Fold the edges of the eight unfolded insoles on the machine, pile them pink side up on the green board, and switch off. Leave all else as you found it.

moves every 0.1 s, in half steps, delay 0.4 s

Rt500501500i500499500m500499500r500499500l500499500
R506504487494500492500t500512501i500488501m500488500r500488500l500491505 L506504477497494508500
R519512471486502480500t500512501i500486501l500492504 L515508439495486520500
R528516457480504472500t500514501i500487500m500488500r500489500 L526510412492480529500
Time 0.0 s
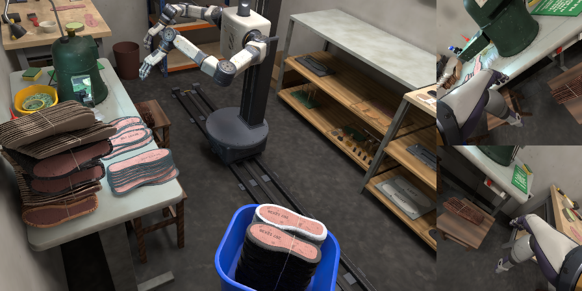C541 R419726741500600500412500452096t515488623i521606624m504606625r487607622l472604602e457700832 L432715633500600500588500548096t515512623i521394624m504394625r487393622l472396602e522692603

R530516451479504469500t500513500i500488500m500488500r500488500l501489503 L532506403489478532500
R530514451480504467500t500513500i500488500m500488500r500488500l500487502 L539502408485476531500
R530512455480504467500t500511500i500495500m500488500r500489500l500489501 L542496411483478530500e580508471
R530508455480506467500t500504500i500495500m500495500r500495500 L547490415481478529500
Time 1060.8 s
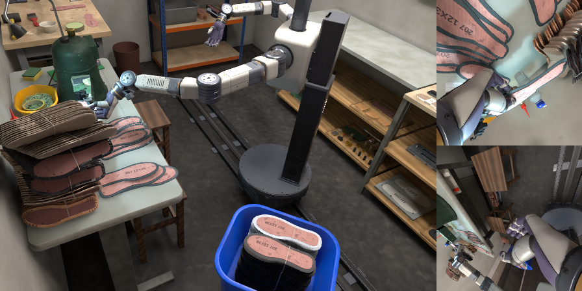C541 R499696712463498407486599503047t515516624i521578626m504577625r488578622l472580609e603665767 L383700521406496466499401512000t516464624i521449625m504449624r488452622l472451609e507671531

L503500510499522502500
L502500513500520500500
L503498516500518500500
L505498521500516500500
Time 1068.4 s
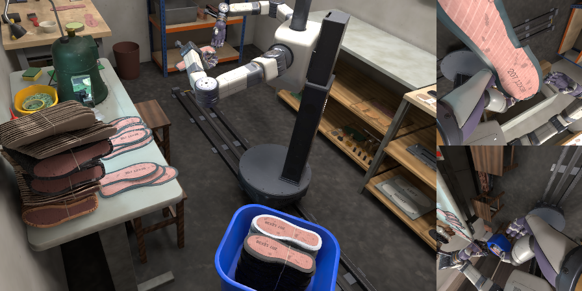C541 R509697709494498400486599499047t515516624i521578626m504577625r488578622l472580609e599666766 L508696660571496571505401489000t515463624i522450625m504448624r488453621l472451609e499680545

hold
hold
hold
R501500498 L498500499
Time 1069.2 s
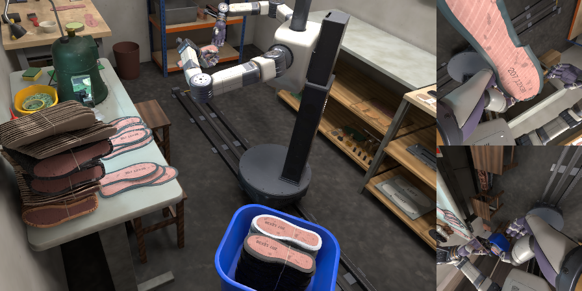C541 R509696709495498400486599499047t515516624i521578626m504577625r488578622l472580609e599666766 L509697662576496565504401488000t515463624i522450625m504448624r488453621l472451609e498680548

hold
hold
hold
hold
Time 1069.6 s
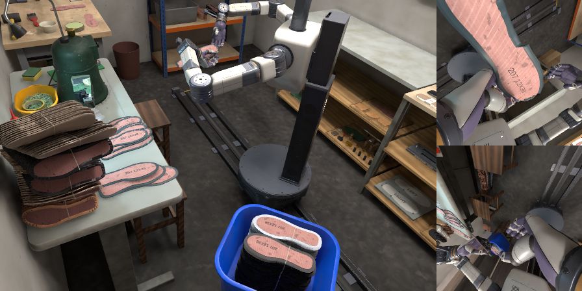C541 R509697709495498400486599499047t515516624i521578626m504577625r488578622l472580609e599666766 L509697662576496565504401488000t515463624i522450625m504448624r488453621l472451609e498680548

hold
hold
hold
hold
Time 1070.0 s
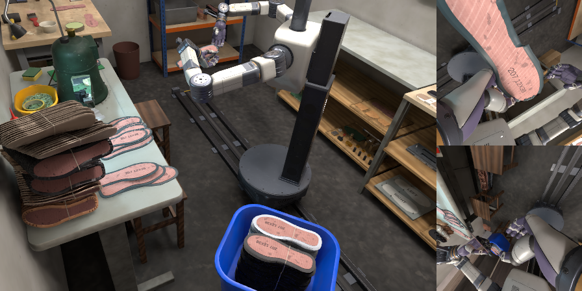C541 R509697709495498400486599499047t515516624i521578626m504577625r488578622l472580609e599666766 L509697662576496565504401488000t515463624i522450625m504448624r488453621l472451609e498680548

hold
R462506476508496494500
R423514454515490488500
R397518437520486484500e364476434
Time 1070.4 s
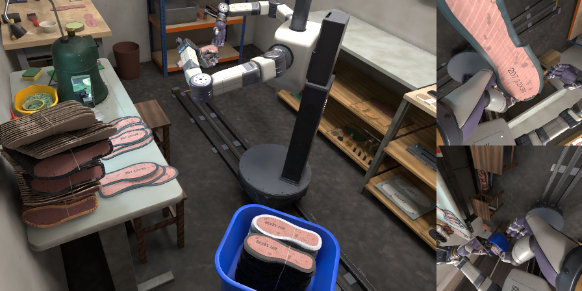C541 R509697709495498400486599499047t515516624i521578626m504577625r488578622l472580609e599666766 L509697662576496565504401488000t515463624i522450625m504448624r488453621l472451609e498680548

R398518435520488484500
R411510433519490488500
R424506431517490489500
R441500426513492492500
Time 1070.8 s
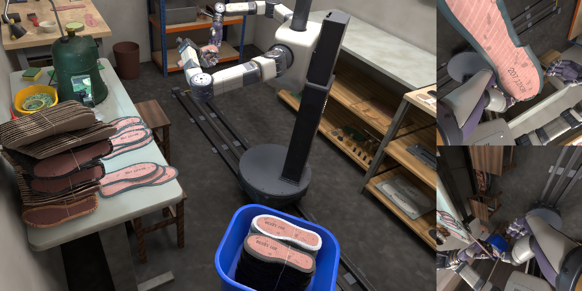C541 R503698705498503400489599503047t515516624i521578626m504577625r488578622l472580609e589665762 L509697663576496565505401489000t515463624i522450625m504448624r488453621l472451609e498680548

R453496422511494493500
R460490420509496493500
R464490426508496494500
R477494452
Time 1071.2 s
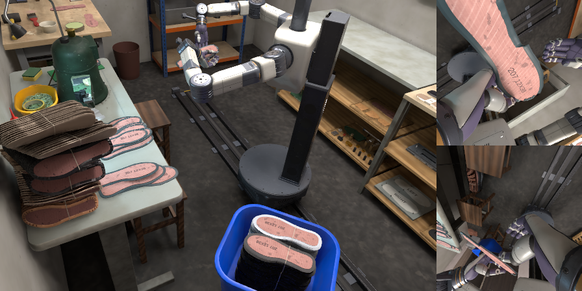C541 R483701690509517402499599517047t515516624i521578626m504577625r488578622l472580609e561661741 L509697662576496565504401488000t515463624i522450625m504448624r488453621l472451609e498680548

R490498480
R500498500
R501498503500500500500
hold
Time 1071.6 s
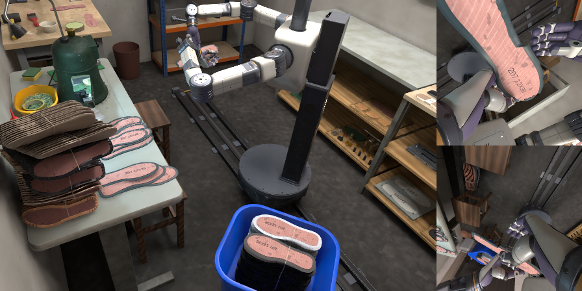C541 R476700676513522403502597522047t515516624i521578626m504577625r488578622l472580609e553660731 L509697662576496565504401488000t515463624i522450625m504448624r488453621l472451609e498680548

hold
L500500500
hold
hold
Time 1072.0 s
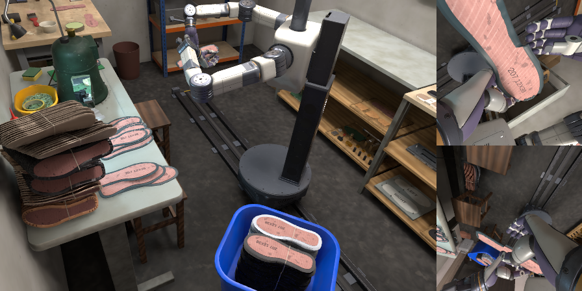C541 R475699674513523403503597523047t515516624i521578626m504577625r488578622l472580609e551659728 L509697663576496565504401488000t515463624i522450625m504448624r488453621l472451609e498680548

hold
hold
hold
R504508476499500497500t500506500i500495500m500495500r500495500l500495500
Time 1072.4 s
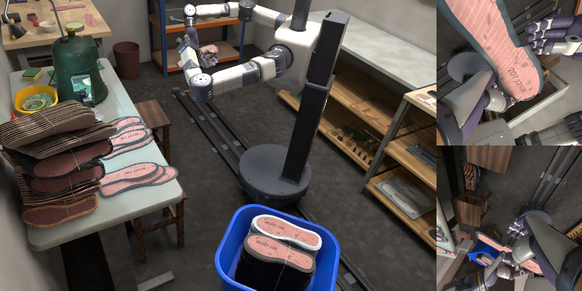C541 R475699674513523403503597523047t515516624i521578626m504577625r488578622l472580609e551659728 L509697662576496565504401488000t515463624i522450625m504448624r488453621l472451609e498680548

R506514453
R507514443t500505500i500495500m500495500r500494500l500495500e493498489
R504510451t500504500i500495500m500495500r500494500l500495500
R506510458t500504500i500494500m500495500r500494500l500495500
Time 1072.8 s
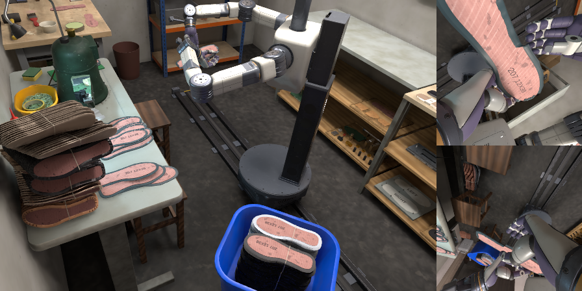C541 R475699674513523403503597523047t515516624i521578626m504577625r488578622l472580609e551660728 L509697662576496565504401488000t515463624i522450625m504448624r488453621l472451609e498680548

R506508464t500504500i500494500m500495500r500494500l500495500
R503506478t500504500i500494500m500495500r500494500l500495500
Rt500504500i500494500m500495500r500494500l500495500
Rt500505500i500494500m500495500r500494500l500495500
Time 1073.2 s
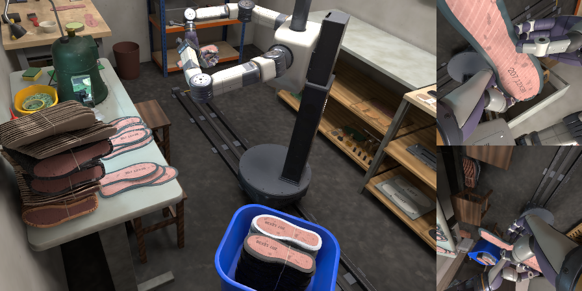C541 R476702664513522403504597523034t515522624i521571626m504571625r488571622l472574609e550660726 L509697662576496565504401488000t515463624i522450625m504448624r488453621l472451609e498680548

Rt500505500i500494500m500495500r500494500l501495500
Rt500505500i500494500m500495500r500494499l501495500
Rt500505500i500494500m500495500r500494499l500495500
Rt500505500i500494500m500495500r500495500l500495500
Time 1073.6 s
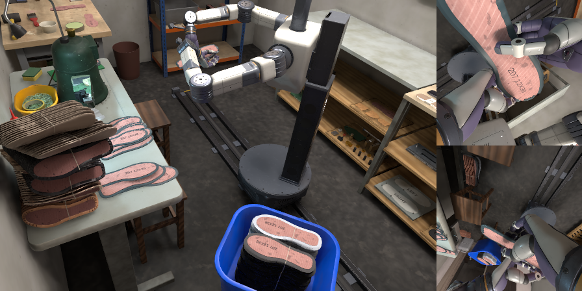C541 R477703659513522403504597523022t515527624i521564626m504564625r488564622l472567609e549660726 L509697662576496565504401488000t515463624i522450625m504448624r488453621l472451609e498680548

Rt500505500i500494500m500495500r500496500l500495500
Rt500505500m500495500r500496500l500495500
Rt500502500m499500500r500495500l500493500
Rt500507498i500495498m500500499r500495500l500493500
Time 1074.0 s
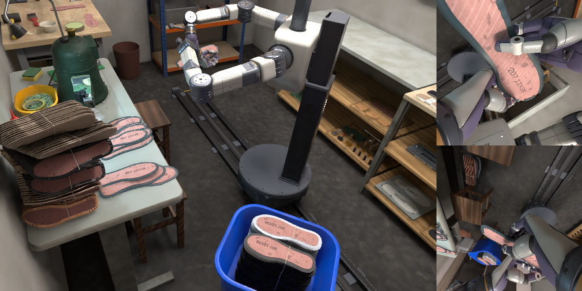C541 R477703659513522403504597523008t515534625i521555626m504557625r488555621l472560609e549660726 L509697662576496565504401488000t515463624i522450625m504448624r488453621l472451609e498680548

Rt501512496i499492497m500499499
Rt501515494i499491496m500497498
Rm500498499r500497499
Rt501514495i499489496m500497499
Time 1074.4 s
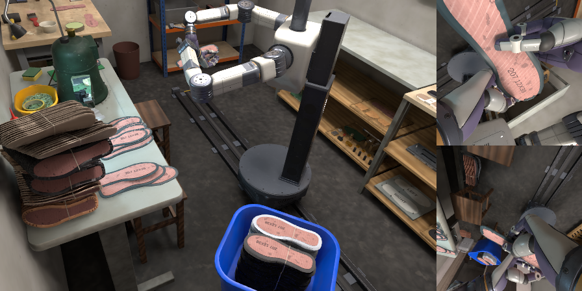C541 R477703660513522403504597523002t515536625i521553626m504554625r488550622l472553609e549660726 L509697662576496565504401488000t515462624i522450625m504448624r488453621l472451609e498680548

Rm500498500
Rr501496498
Rt501515495
hold
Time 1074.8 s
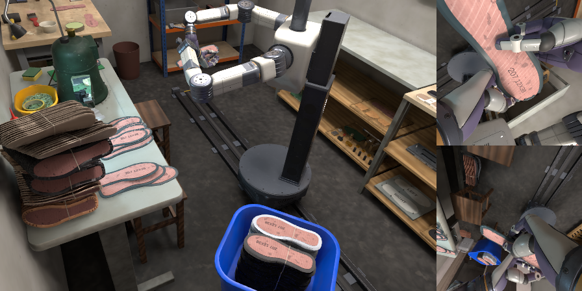C541 R477703660513522403504597523000t515538624i521553626m504552624r487549622l472549609e549660726 L509697662576496565504401488000t515463624i522450625m504448624r488453621l472451609e498680548

hold
hold
hold
Lt501496499i499506498
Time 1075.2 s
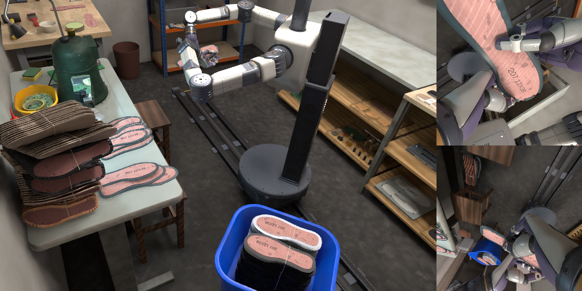C541 R477703660513522403504597523000t515537624i520552626m504551624r487548622l472549609e549660726 L509697662576496565504401488000t515463624i522450625m504448624r488453621l472451609e498680548

Lt500499499i500502499
Lt500501500i500499500m500499500r500499500l500499500
Lt500503500i500497500m500497500r500497500l500497500
Lt500505500i500495500m500494500r500494500l500495500
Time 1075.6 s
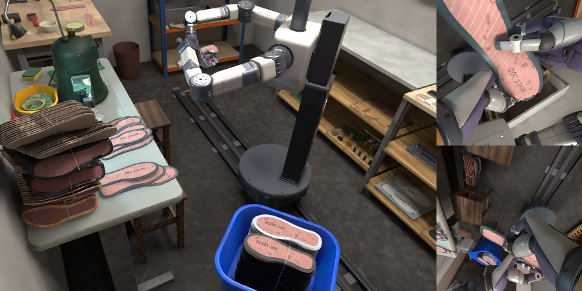C541 R477703660513522403504597523000t515537624i520552626m504551624r487548622l472549609e549660726 L509697662576496565504401488000t515463624i522450625m504448624r488453621l472451609e498680548

Lt500516500i500481500m500488500r499480500l499479501
Lt500521500i500478500m500484501r499476501l499476501
Lt500514500i499484500m500486501r501482500l501477499
Li499490500m500487501r501490500
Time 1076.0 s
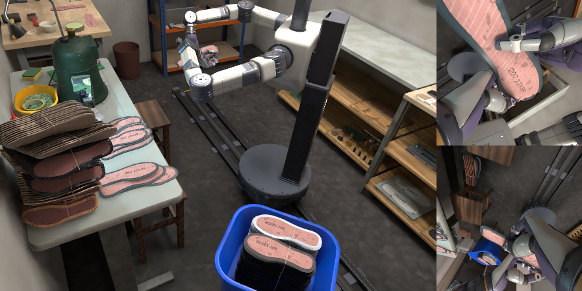C541 R477703660513522403504597523000t515537624i520552626m504551624r487548622l472549609e549660726 L509697662576496565504401488002t515464624i522448626m504447624r488452621l472450609e498680548

Lr500493500l501494499
hold
Lr500497500
hold
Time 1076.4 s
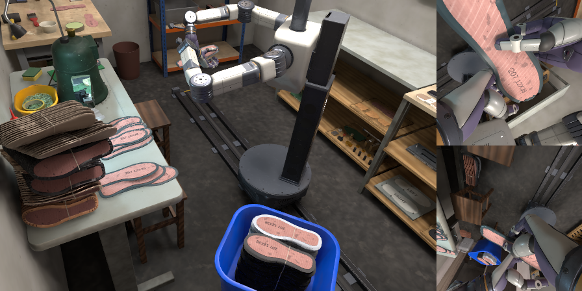C541 R477703660513522403504597523000t515538624i520552626m504551624r487548622l472549609e549660726 L509697662576496565504401488041t515484624i521426626m504429625r488428622l472423610e498680548

hold
L501500498
L502500477
L506500453
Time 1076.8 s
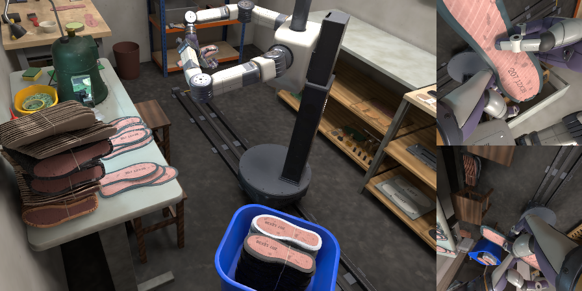C541 R477703660513522403504597523000t515538624i520552626m504551624r487548622l472549609e549660726 L509697662576496565504401488047t515484624i521422626m504423625r487422622l472420609e498680548

L507500437
R500498500500502500500 L505500436
R501498509497514501500 L501500448500496500500
R502496520494528504500 L498500463500490500500
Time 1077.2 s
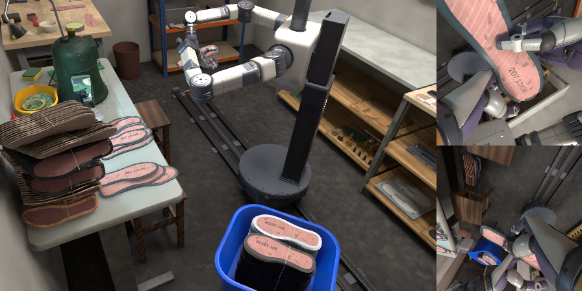C541 R477703660513522403504597523000t515538624i520552626m504551624r487548622l472549609e549660726 L509697660576496565504401489047t515484624i521422626m504423625r488422622l472420609e500680544

R503494529491536507500 L485498499499476502500
R501492532490538509500 L474498533499464502500
R499492538490540509500 L459500558499452502500
R498494542492540510500 L450502563499446502500
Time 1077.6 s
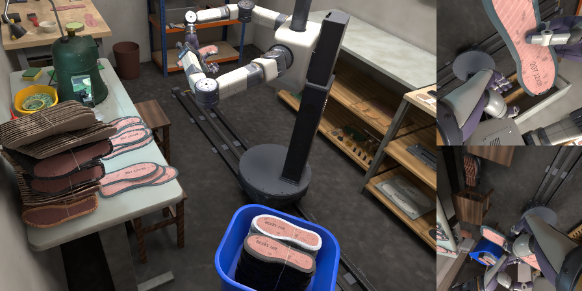C541 R477703660507521403504598521000t515538624i520552626m504551624r487548622l472549609e553660731 L510697648574496567505401488047t515484624i521422626m504423625r488422622l472420609e506678534

R501492547492538510500t500514495i500489496m500498499e554486553 L445498559499444502500
R501492551494538511500e552478546 L443498554499444502500
R503490558494540511500e556480545 L442498545499444504500
R504492561496540511500e556480541 L445500536499446502500
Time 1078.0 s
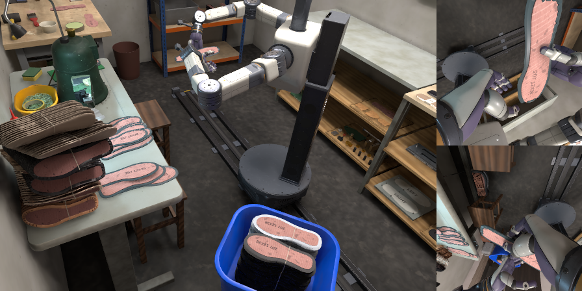C541 R476701667480514403503599514000t515538624i520552626m504551624r487548622l472549609e563659743 L503697656554497584509401491047t515484624i521422626m504423625r488422622l472420609e505678534

R507490566496538511500e555476536 L462496523499462502500
R507492570498538512500e555464530 L483498511500482500500
R510492575498538512500
R510492574498538512500
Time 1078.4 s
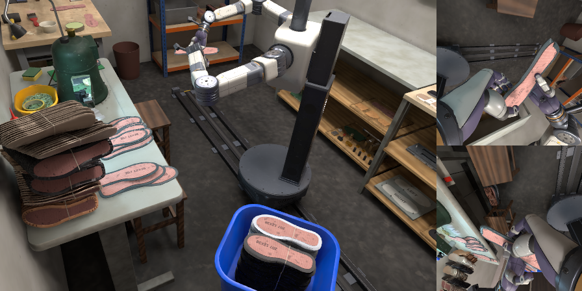C541 R475699678454508412499600510000t515537624i522552626m504551624r487548622l472549609e574655752 L490697666520498598513401496047t515484624i521422626m504423625r488422622l472420609e502675538

R509494552499526508500
hold
hold
hold
